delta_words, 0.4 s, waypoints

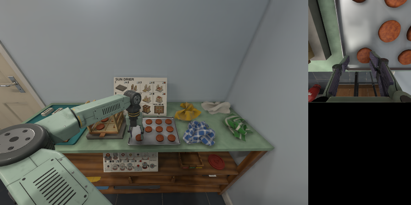R -107 506 413, 1 99 -12, 100 -1 1, 56. Base. Camera 542, 0 55 84, 100 0 0

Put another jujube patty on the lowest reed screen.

R right 11 up 13 away 4 ccw 9 open 1 B500500500
